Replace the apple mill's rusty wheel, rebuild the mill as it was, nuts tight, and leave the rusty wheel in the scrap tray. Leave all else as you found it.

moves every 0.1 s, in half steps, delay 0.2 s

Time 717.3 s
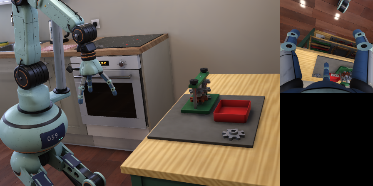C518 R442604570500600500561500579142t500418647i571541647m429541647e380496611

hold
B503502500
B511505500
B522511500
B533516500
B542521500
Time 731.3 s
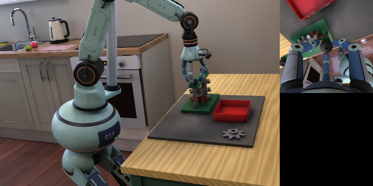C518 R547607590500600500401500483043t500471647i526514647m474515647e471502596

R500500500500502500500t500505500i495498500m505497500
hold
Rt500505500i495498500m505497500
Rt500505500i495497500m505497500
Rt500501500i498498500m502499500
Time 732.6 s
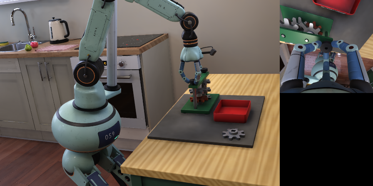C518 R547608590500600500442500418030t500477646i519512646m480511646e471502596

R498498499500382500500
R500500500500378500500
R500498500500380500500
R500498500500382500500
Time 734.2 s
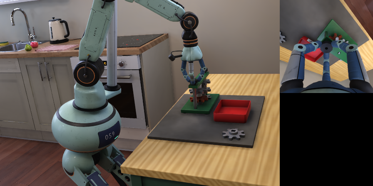C518 R547607590500600500516500599030t500478646i520512646m480511646e471502596

R498500499498380499500
R498498499498380499500
R498498499500388500500
R500500500500430500500
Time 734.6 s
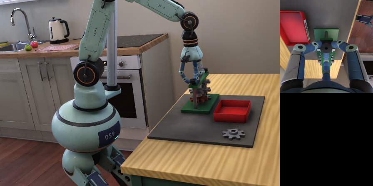C518 R547607590500600500433500574030t500477646i519512646m480511646e471502596

R500500500500474500500
hold
hold
R498498499500498500500t500508497i490492495m511494495
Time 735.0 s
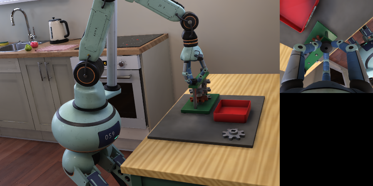C518 R547607590500600500404500529030t500477646i519512646m480511646e471502596

Rt500503499i496497499m504498499
Rt500499500i501501500m499501500
R500500500500508500500t500497500i503502500m498502500
R500500500500550500500t500496500i504503500m496503500
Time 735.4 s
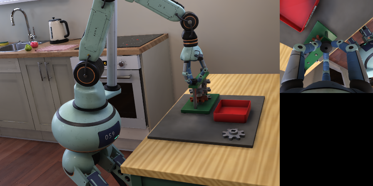C518 R547607590500600500404500528031t500476647i520512647m479511647e471502596

R500500500500594500500t500495500i505502500m495503500
R500500500500614500500t500497500m497502500
R500500500500620500500i502500500
R500500500500620500500
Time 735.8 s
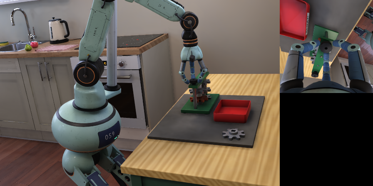C518 R547607590500600500427500568042t500471647i524515647m475514647e471502596

R500500500502620501500
R500500500502620501500
R500500500500618500500
R500500500500618500500
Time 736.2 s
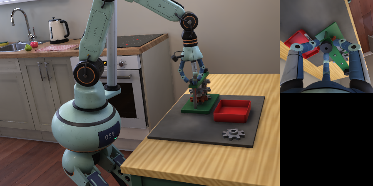C518 R547607590500600500508500600043t500471647i525515647m475514647e471502596

R500500500502620501500
R500500500502620501500
R500500500500620500500
R500500500500620500500
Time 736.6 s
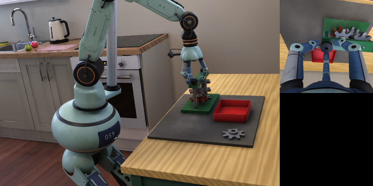C518 R547607590500600500583500556043t500471647i525515647m475514647e471502596

R500500500502620501500
R500500500502620501500
R500500500500620500500
R500500500500620500500
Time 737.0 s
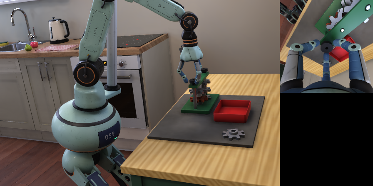C518 R547607590500600500595500470043t500471647i525515647m475514647e471502596

R500500500500620500500
R500500500502618501500
R500500500502620501500
R500500500500620500500
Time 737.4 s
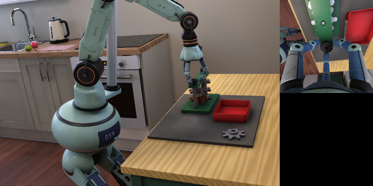C518 R547607590500600500536500407043t500471647i525515647m475514647e471502596

R500500500500620500500
R500500500500618500500
R500500500500620500500
R500500500500620500500
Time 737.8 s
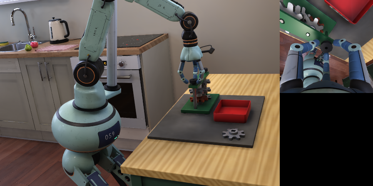C518 R547607590500600500450500414043t500471647i525515647m475514647e471502596

R500500500500612500500
R500500500500570500500
R500500500500524500500
hold
